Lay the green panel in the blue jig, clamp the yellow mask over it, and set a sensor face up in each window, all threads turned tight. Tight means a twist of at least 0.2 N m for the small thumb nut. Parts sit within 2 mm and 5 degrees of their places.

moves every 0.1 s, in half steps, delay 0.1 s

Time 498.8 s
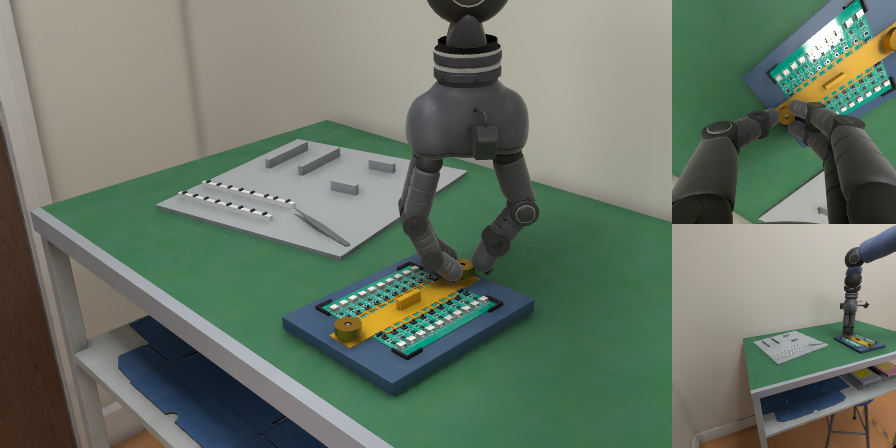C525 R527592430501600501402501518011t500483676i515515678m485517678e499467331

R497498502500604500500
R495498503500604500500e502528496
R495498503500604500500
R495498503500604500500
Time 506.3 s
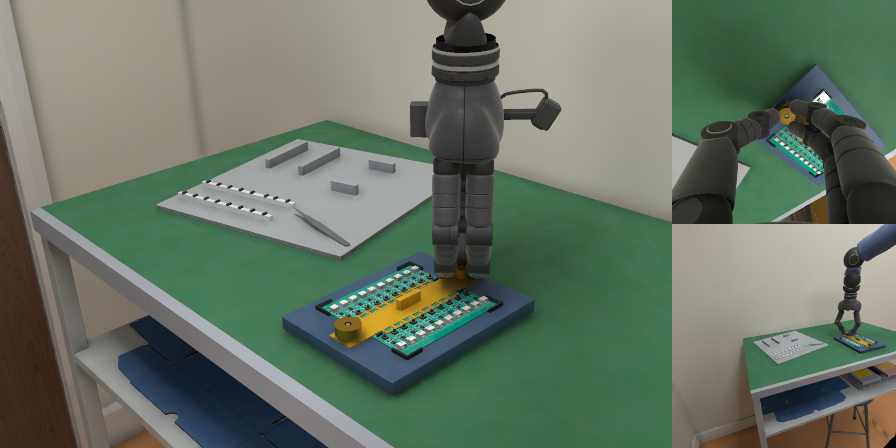C525 R527592431500600501476501403010t500484676i515516678m485517678e497451339

R500498500500604500500e506538490
R500498500500604500500
R498498501500604500500
R497498499500602500500
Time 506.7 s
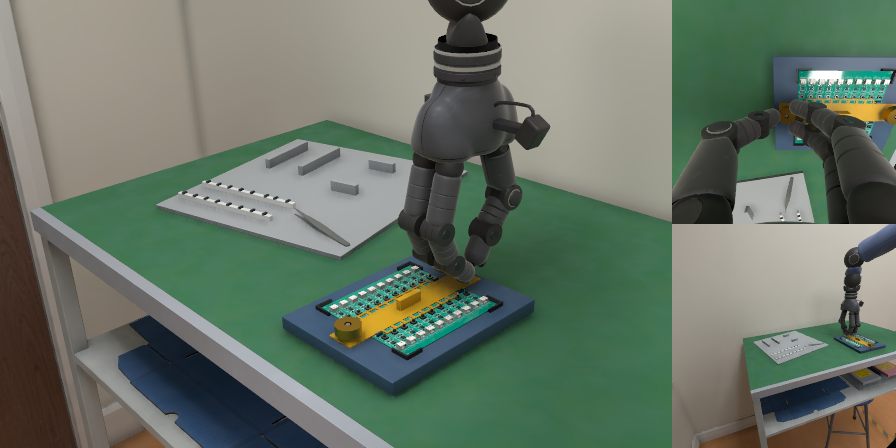C525 R527592430500600501416501446010t500484676i515516678m485516678e498458335

R497498499499602498500e503534494
R497498499500602500500
R497498499500604500500e502530492
R496498498500604500500t500504499i500497499m500498499
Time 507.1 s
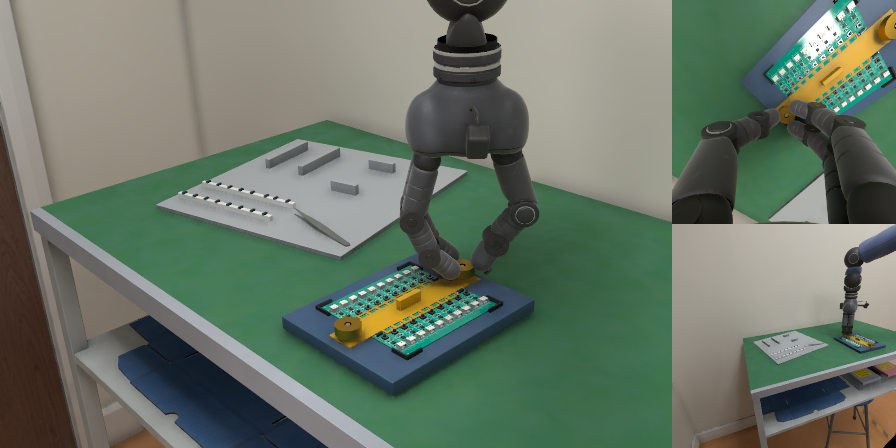C525 R527592430501600501401500517010t500483676i515516678m485516678e499465332

R495498499500604500500
R496498500500602500500e501528495
R496498500500602500500
R493498500500602500500
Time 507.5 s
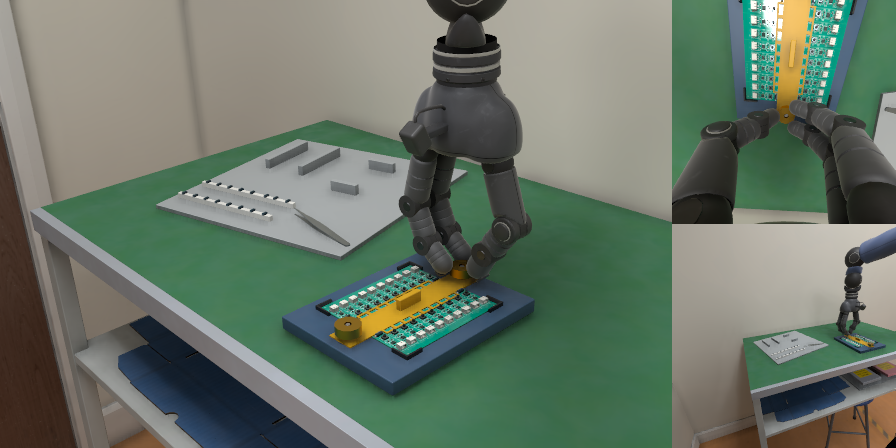C525 R527592429501600500439500579011t500483676i515516678m485516678e499470330

R493498500500604500500
R494498501500602500500
R494498501500602500500e500522500
R492498502500604500500
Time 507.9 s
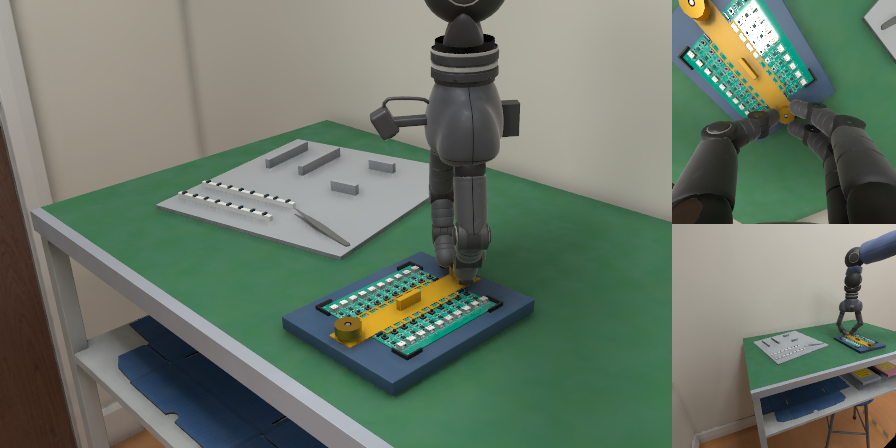C525 R526592429500600500518500598011t500483676i515516678m485516677e499477328

R493498504500604500500
R493500504500602500500
R493500504499602498500e498524501
R493498504499602498500e498520501
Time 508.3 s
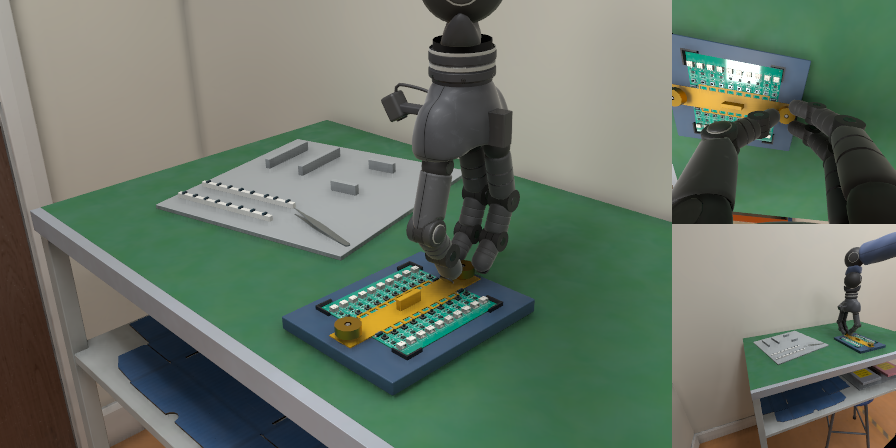C525 R526592429500600500574500567010t500483676i515516677m485516677e499481328

R496498505500574500500e498518501
hold
R497500502500506500500m500496499
hold
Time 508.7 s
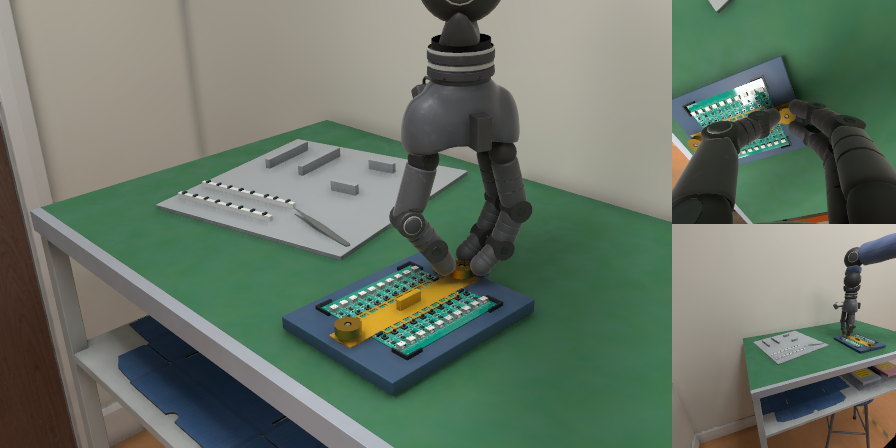C525 R526592429500600500595500531010t500484676i515516678m485517678e498483328

R498496501500500500500
hold
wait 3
R497498502t500502500i500499500m500498500e500498504
R497500502502498499500t500499500i500499500m500499500e501488502
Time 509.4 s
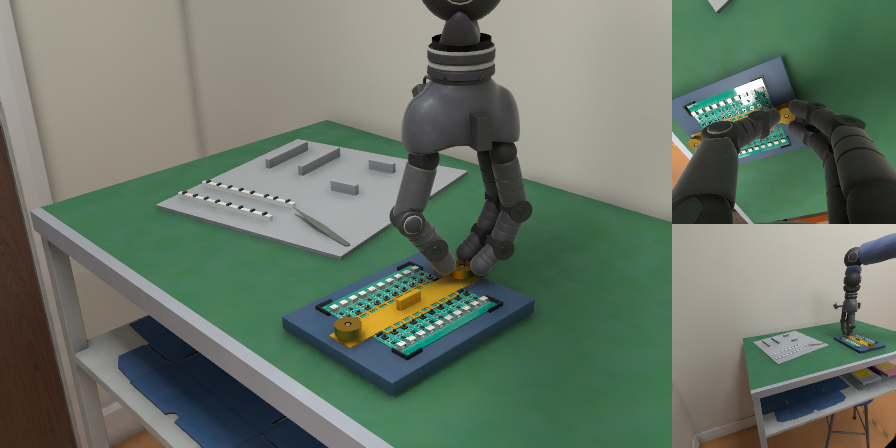C525 R526592429500600500595500531010t500484676i515516678m485517678e498483328

R497500502502496499500t500498500i500502500m500501500e501484502
R496500500500488500500t500497500i500503500m500503500e501482506
R497500499500456500500t500496500i500505500m500505500
R499498498500420500500t500496500i500505500m500505500
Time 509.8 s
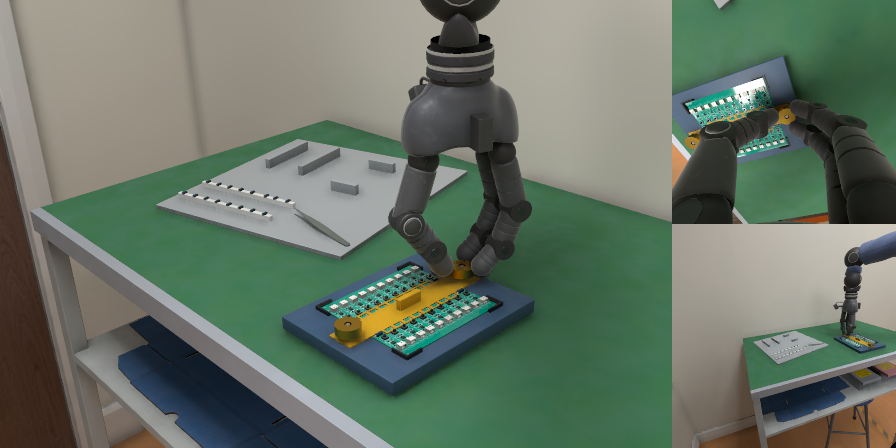C525 R526592430500600500593500537015t500481676i515518678m485519678e499480328

R501496497500402500500i500503500m500504500e503482505
R502494499500398500500m500502500
R499496498500398500500t500498500i500501500m500500501
R501496497500398500500m500499500e500478507
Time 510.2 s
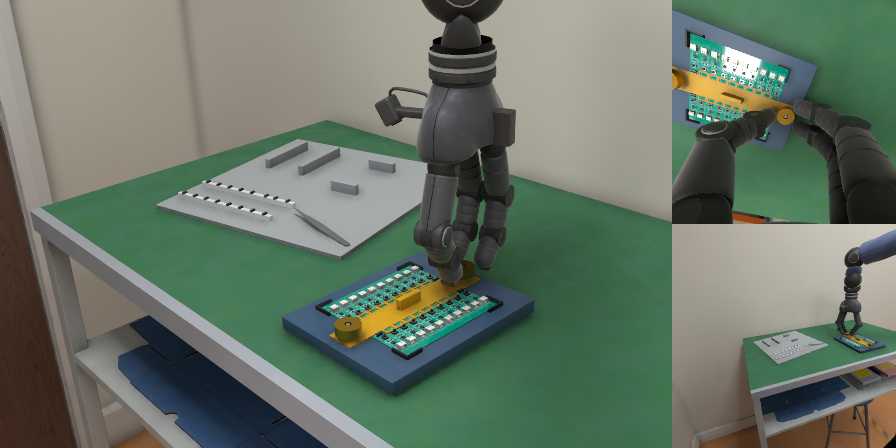C525 R526592429500600500547500588022t500478676i515521678m485523678e499475329

R502496499499398498500
R502496499499396498500
R501496502500398500500e500476512
R501496502498398501500
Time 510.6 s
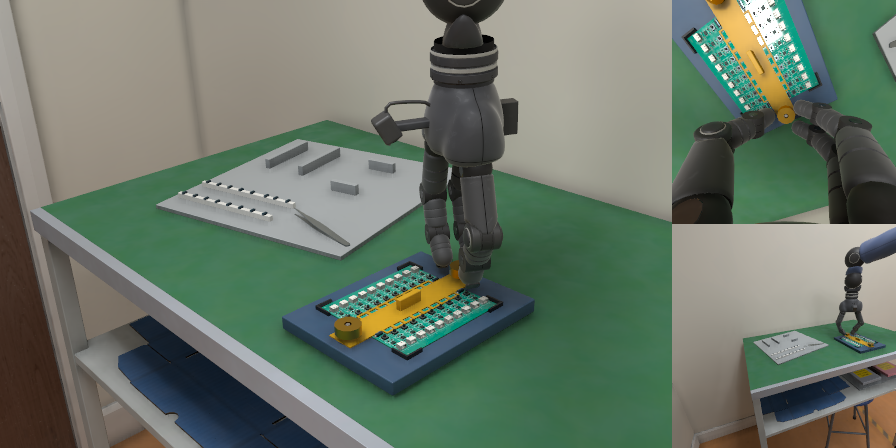C525 R527592429501600500466500594023t500476676i515522678m485522678e499469330

R502496503500398500500m500501500
R499498503500400500500e499480514
R499496503500406500500
R499494503500410500500
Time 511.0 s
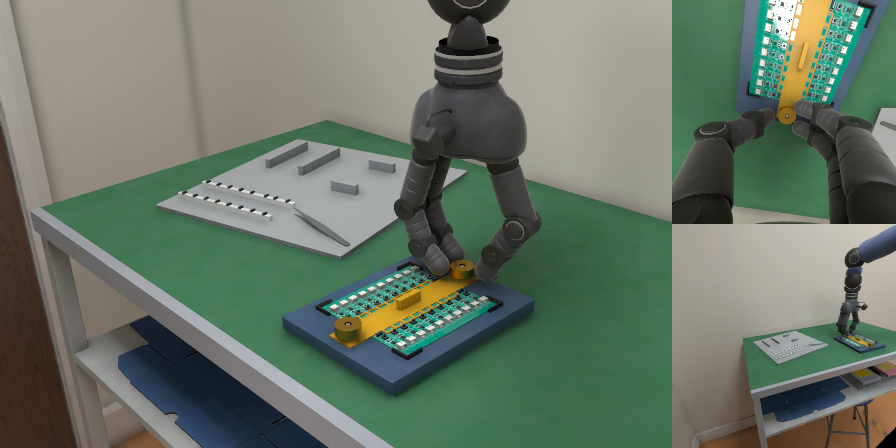C525 R527592429500600500417500556024t500476676i515522678m485523678e499465332

R498498501500408500500
R499496503500402500500
R497496506500398500500
R496498505499398498500
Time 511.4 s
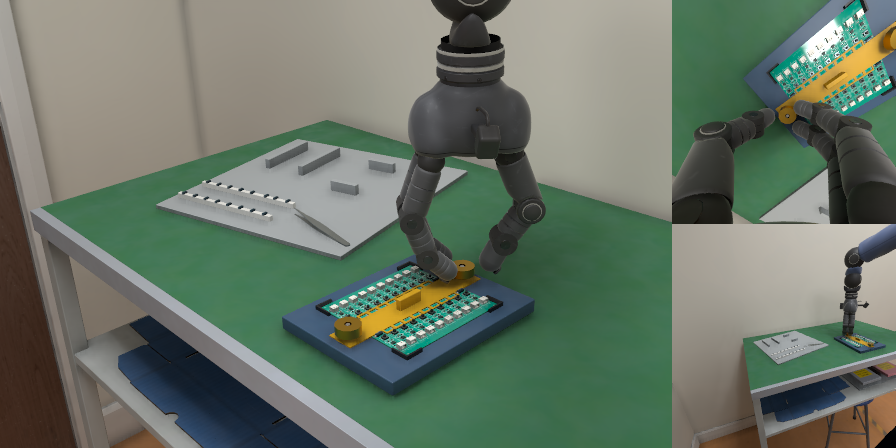C525 R528592430500600501400500491024t500476676i515522678m485523678e498460334

R495496503500396500500
R497494502500396500500e495470519
R497496502500394500500
R495496503500392500500
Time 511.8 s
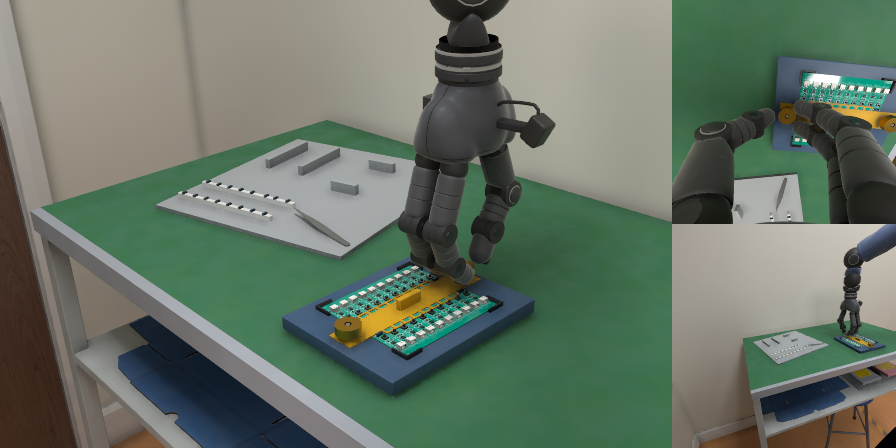C525 R527592431500600500441501419024t500476676i515522678m485523678e497452339

R494496501500392500500e494468525
R493496500500392500500
R493496500500392500500
R495496499500394500500e491468528
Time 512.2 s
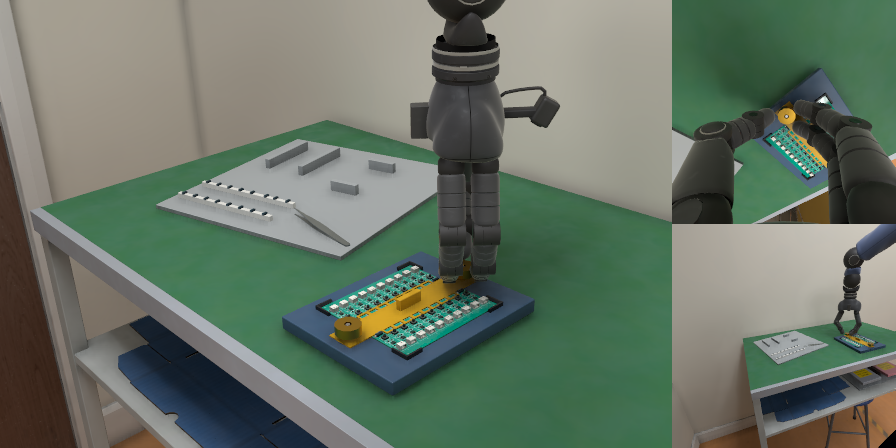C525 R526592431500600500516500401024t500476676i515522678m485523678e495444344

R496496498500394500500
R495496499500392500500
R495496499500392500500
R495496499500408500500e489472532
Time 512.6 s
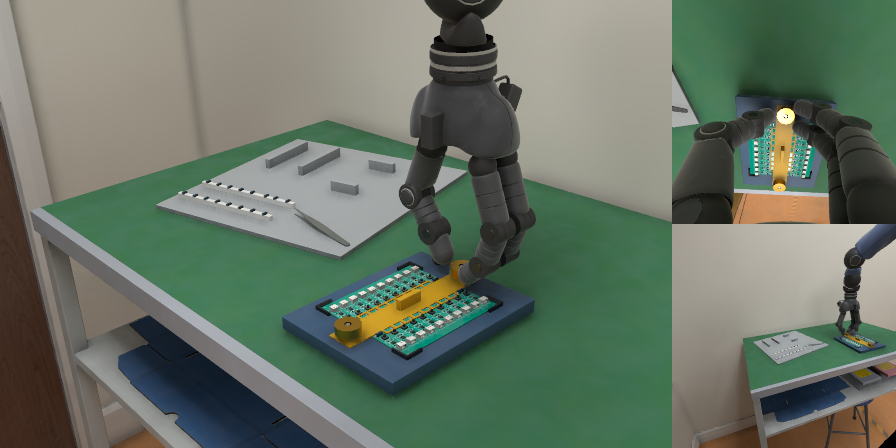C525 R526592430500600500580500440024t500476676i515522678m485523678e493436349

R497496499500450500500
R497496499500484500500
hold
hold
